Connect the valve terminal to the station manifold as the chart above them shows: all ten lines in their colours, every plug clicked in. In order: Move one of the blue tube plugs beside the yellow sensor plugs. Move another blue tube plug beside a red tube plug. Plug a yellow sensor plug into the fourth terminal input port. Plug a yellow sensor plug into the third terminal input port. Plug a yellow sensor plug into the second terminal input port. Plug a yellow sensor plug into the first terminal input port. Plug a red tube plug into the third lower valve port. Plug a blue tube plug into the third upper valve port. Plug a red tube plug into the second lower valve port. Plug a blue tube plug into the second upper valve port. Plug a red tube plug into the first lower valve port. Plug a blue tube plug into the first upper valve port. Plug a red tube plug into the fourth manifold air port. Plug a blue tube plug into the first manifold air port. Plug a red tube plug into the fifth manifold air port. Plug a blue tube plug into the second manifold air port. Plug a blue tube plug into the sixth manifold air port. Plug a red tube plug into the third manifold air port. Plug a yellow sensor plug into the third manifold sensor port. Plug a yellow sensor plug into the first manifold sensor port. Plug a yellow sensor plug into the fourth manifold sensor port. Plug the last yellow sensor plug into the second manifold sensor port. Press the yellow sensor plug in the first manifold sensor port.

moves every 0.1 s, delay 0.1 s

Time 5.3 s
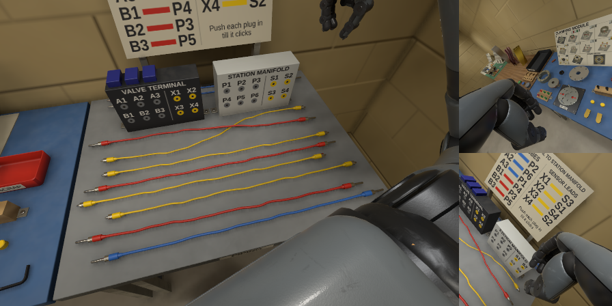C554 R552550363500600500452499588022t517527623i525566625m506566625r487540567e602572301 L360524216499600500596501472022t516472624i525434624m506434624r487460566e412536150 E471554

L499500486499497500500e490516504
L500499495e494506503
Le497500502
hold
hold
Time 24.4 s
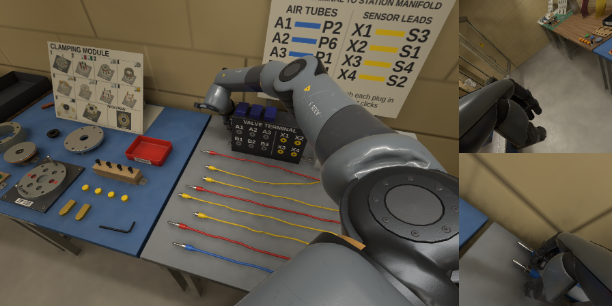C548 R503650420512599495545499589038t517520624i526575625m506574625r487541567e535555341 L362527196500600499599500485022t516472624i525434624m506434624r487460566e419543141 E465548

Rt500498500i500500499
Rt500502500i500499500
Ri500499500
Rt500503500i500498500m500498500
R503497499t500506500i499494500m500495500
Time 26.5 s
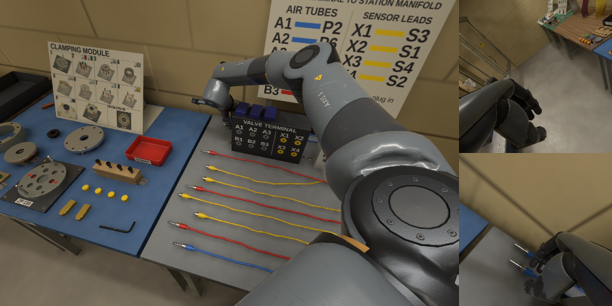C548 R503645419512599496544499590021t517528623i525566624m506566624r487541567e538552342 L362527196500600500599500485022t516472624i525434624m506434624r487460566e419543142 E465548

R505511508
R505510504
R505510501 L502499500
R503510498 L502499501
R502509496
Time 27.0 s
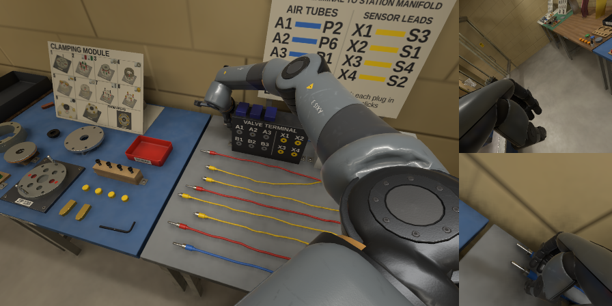C548 R503650420512599494544500590022t517528623i525566624m506566624r487541567e536556341 L362527196500600500599500485022t516472624i525434624m506434624r487460566e419543142 E465548

R501507497
R502506497
L502499499
R501507498 L502499499
Rt499499501
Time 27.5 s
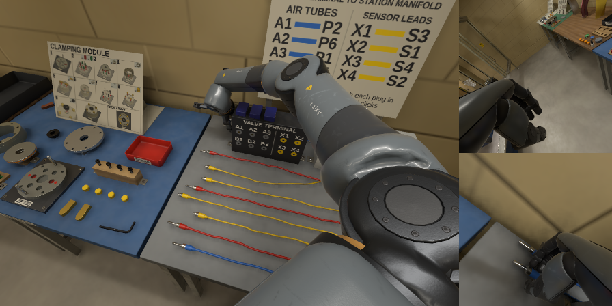C548 R503650420511599495544499590021t517528623i525566624m506566624r487541567e535556341 L362527196500600500599500485022t516472624i525434624m506434624r487460566e419543142 E465548

Ri500501500
Rt500504500i500499500m500498500r500500499
R503506499t501508498i500496499m500496499r500500497
R504504501t501509497i500495499m500495498
R504503502t501509498i500494499m500496499r500500497
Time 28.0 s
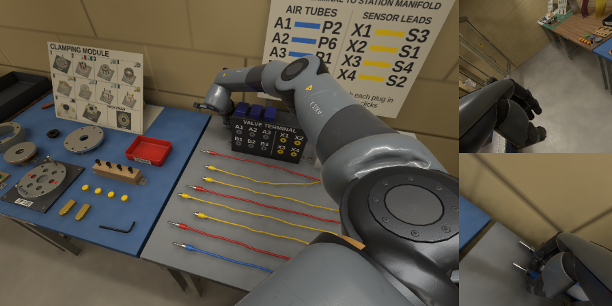C548 R503650420511599495544500590013t518534622i525565624m506563624r487541564e536556341 L362527196500600500599500485022t516472624i525434624m506434624r487460566e419543142 E465548

Rr500500497
Rm500497500r500500497
Ri500498500m500496499r500500497
Rt500504499i500497500r500500497
Rt500505499
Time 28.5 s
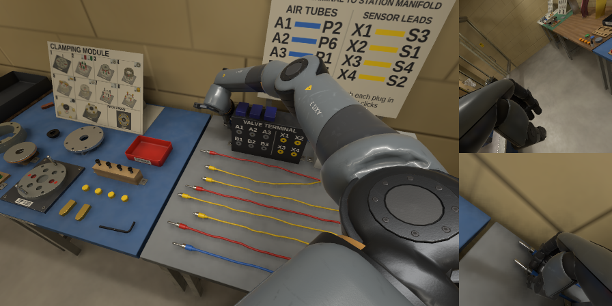C548 R503651420512599496544499590009t518536622i525562624m506562624r487541560e535556341 L362527196500600500599500485022t516472624i525434624m506434624r487460566e419543142 E465548

Rr500501497
Ri500497499m500496499
R501501500t500506498
R500499500r500501499
R495498502
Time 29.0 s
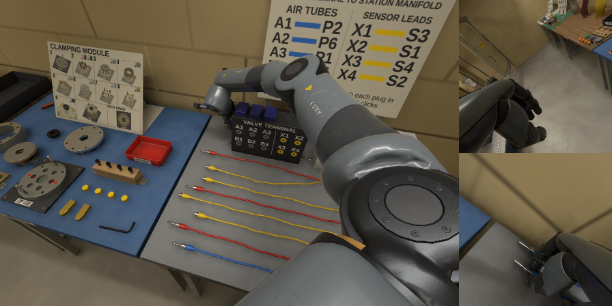C548 R503650420512599496544499590008t517536622i525562624m506561624r487542557e535556341 L362527196500600500599500485022t516472624i525434624m506434624r487460566e419543142 E465548

R489497503
R483498503
R480499504
R481500504
R484500503
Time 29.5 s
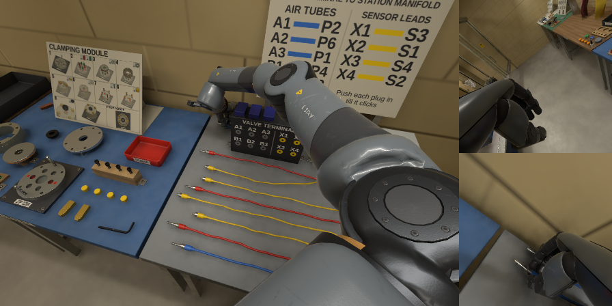C548 R495650422510599496543500590008t517536622i525562624m506561624r486542557e528559340 L362527196499600500599500485022t516472624i525434624m506434624r487460566e418543142 E465548

R490500502
R497500500
hold
hold
hold
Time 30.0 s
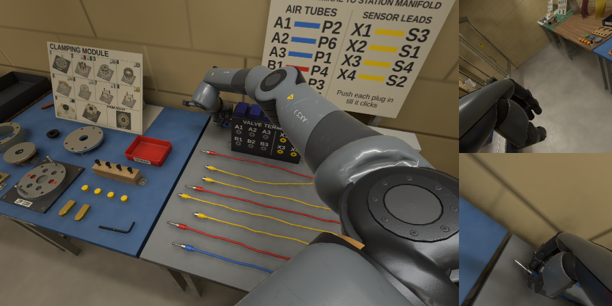C548 R492650422510599496543500590008t517536622i525562624m506561624r486542557e526560339 L362527196499600500599500485022t516472624i525434624m506434624r487460566e418543142 E465548

Rt500504499i500498500
Rt500501500i500499500m500499500
Rt500499500i500501500m500501500
Rt500499500m500502500
R500500501t500498500i500502500m500502500
Rt500498500i500503500m500502500
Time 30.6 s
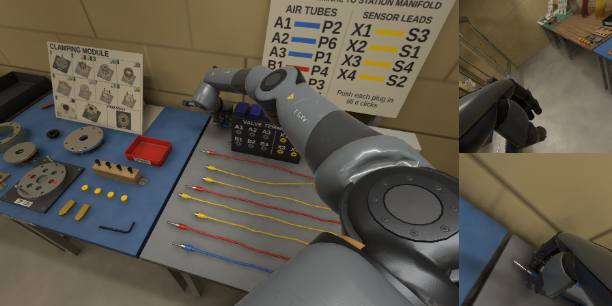C548 R492650423510599496543500590011t517535623i525563624m506563624r486542557e526561339 L362527196499600500599500485022t516472624i525434624m506434624r487460566e418543142 E465548

R500500500t500496500i500502500m500502500r500499503
Rt500495500m500502500r500498506
Rt500496501i500501500r500498507
Rt500497501r500499506
R501500500501500501500t500498501i500501501r500500504
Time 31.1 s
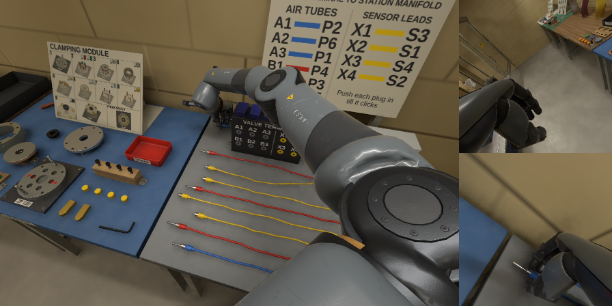C548 R492650423510599496543500590019t517529623i525565624m506565624r487540563e526561339 L362527196499600500599500485022t516472624i525434624m506434624r487460566e418543142 E465548

R502501500502500505500r500500503
R503502500504500509500
R504503500505501511500
R504503500504501511500
R503503500502500507500
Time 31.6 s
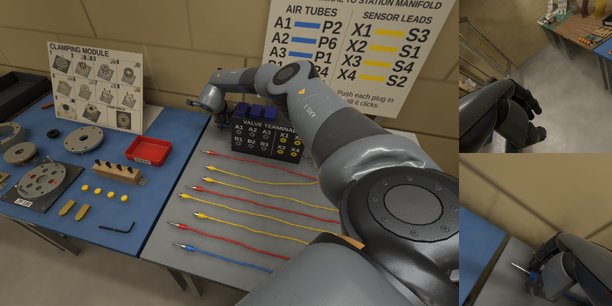C548 R493650423496600502544500590021t517527624i525566625m506566624r487540567e535557341 L362527196499600500599500485022t516472624i525434624m506434624r487460566e418543142 E465548

R501503500501500503500
hold
R500502500m500501501
hold
Rt500504500i500496500m500498501
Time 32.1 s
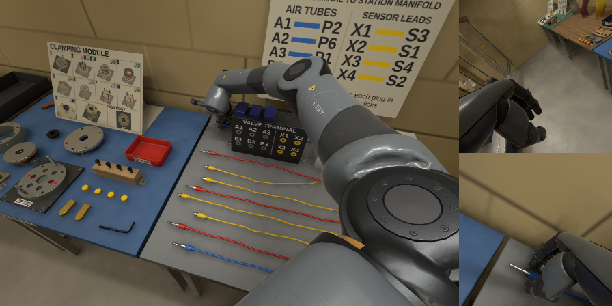C548 R493650423492600504544500590021t517527624i525566625m506565624r487540567e536556341 L362527196499600500599500485022t516472624i525434624m506434624r487460566e418543142 E465548

R500504500t500506500i499494500m500496501
R500505499i499494500
R499505498t500505500i499493500m500495500
Rt500505500i499493500m500495500
R499505498t499500500i500498499m500495500
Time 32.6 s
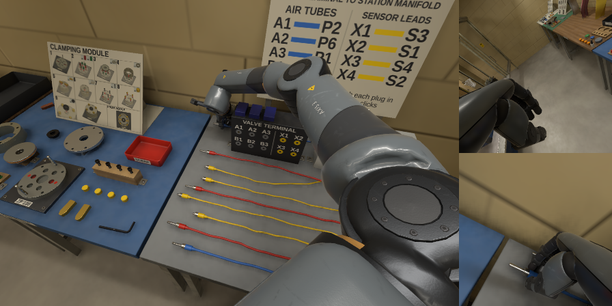C548 R493650423492600504544500590010t517533624i525559626m506561625r487540567e536557341 L362527196499600500599501485022t516472624i525434624m506434624r487460566e418543142 E465548

Rt500507498i500495498m500498499
Rt502519492i499489495m500493496r500500498
Rt504531487i499484494m500488494r500500497
Rt505532485i499483493m500487493
Ri499482493m500487494r500500497
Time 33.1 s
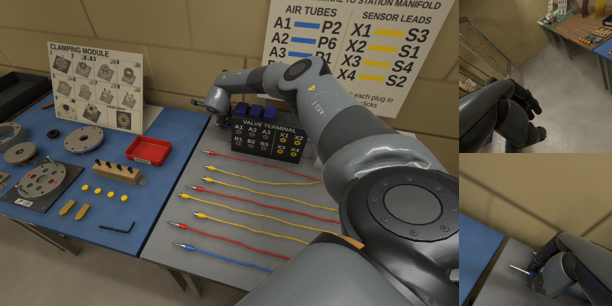C548 R493651423492600504544500590006t516535623i524558625m506560624r487540564e536557341 L362527196499600500599500485022t516472624i525434624m506434624r487460566e418543142 E465548

Rt505530486r500500497
hold
Rt505530486m500486493r500500497
hold
R499501500
R500496500i498481492r500501498
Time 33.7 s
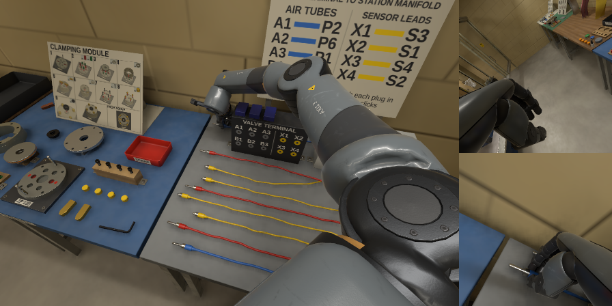C548 R493651423491600504544500590006t516536623i524558625m506560624r487540560e536556341 L362527196499600500599500485022t516472624i525434624m506434624r487460566e418543142 E465548

R500489500
R500483500t504525490i499485494m500489495r500501498
R500483500t503522492i499486495m500490496r500501498
R500488500
R500494501r500501499
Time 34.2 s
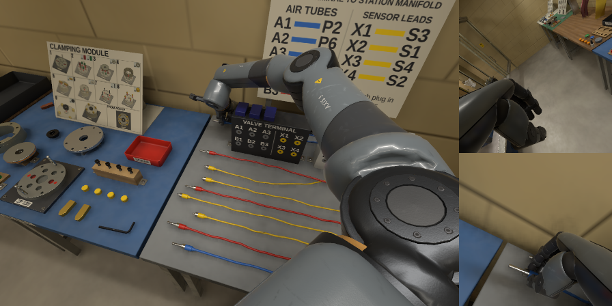C548 R493645423492600504544500590006t516535623i524558625m506560624r487542557e539552341 L362527196499600500599500485022t516472624i525434624m506434624r487460566e418543142 E465548

hold
hold
hold
R500497499500499501500
R500493499501498503500
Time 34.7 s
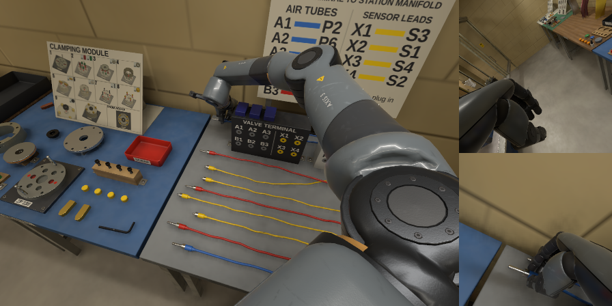C548 R493643423492600503544501590007t516535623i524557625m506560624r486543556e540551341 L362527196499600499599500485022t516472624i525434624m506434624r487460566e418543141 E465548

R500488499502496506500
R500484498503495509500
R499477498504494512500
R499471498504494514500t504525490i499485494m500489495e529480495
R499466498505495515500t504528488i499484493m500487494
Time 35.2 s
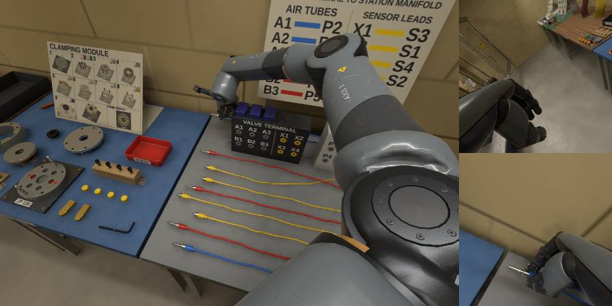C548 R492634422476597508536502593007t516535623i524557625m506560624r486543556e552543340 L362527196500600499599500485022t516472624i525434624m506434624r487460566e418543141 E465548

R498463497505496517500t505531486i499482492m500486493
R497459497505497518500t505532485i498481492m500485493
R498456497504498517500
R499454496504499517500
R500453496504500517500
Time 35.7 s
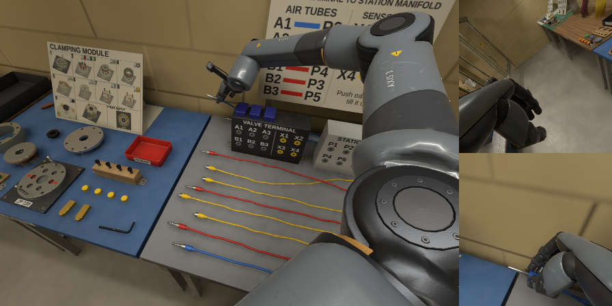C548 R490612421447584514530503595006t515535623i524557625m506560624r486543556e568536334 L362527196499600500599500485022t516472624i525434624m506434624r487460566e418543141 E465548

R500451495504500517500
R500450495504500516500
R500450495504500515500t505529487i499483493m500486493
R500450496504499514500t505528488m500486494
R501450497503499513500t505529487m500486493
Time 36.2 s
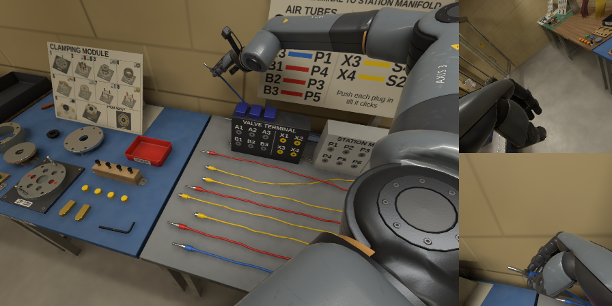C548 R489584419425563521530504595006t515535623i524557625m506560624r486543556e580530326 L362527196499600500599500485022t516472624i525434624m506434624r487460566e418543142 E465548

R501450498503500512500t505527489i499484494m500487494
R501449499503500511500t504524491i499486495m500489495
R500449499502499510500
R500448498502499509500t505526490i499484494m500488494
R500448498502500508500t505529488i499483493m500486494
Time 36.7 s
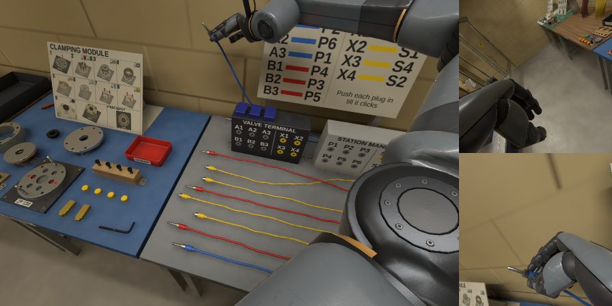C548 R489556418414546523528505596006t515535624i524557626m506560625r486543556e585528320 L362527196499600499599500485022t516472624i525434624m506434624r487460566e418543142 E465548

R501448498502500507500t505528489
R500449498502500506500t505526490i499484494m500487495
R500449498501500505500m500487494
R500449497501500505500t504525490i499485494m500488494
R500448497502500506500e497492499
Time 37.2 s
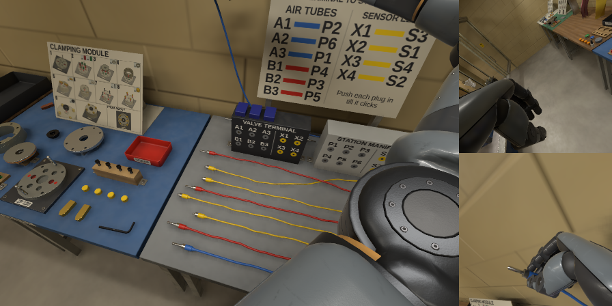C548 R489528417410535524528505596006t515535624i524556626m506559625r486543556e585525319 L362527196499600500599500485022t516472624i525434624m506434624r487460566e418543142 E465548

R500449497502500506500e495491500
R501452496502500505500
R502458495501500505500t505527489i499484494m500487494
R504463494501500505500t505530487i499483493m500486493
R506467493501500505500t505527489i499484493m500487494
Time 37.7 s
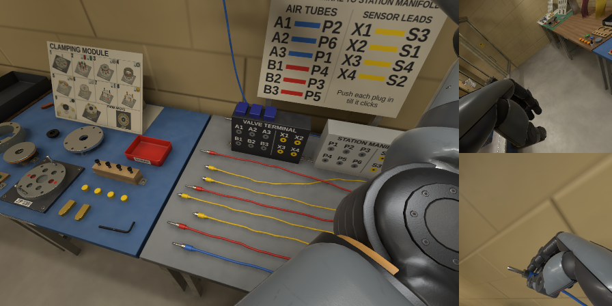C548 R489502415407525525527505596006t515535624i524556626m506559625r486543556e584521319 L362527196499600500599500485022t516472624i525434624m506434624r487460566e418543142 E465548

R508471492502500505500t504526490i499485494m500488494
R508474491502500505500
R507476490501500505500
R506477489501500505500
R504478489501500505500
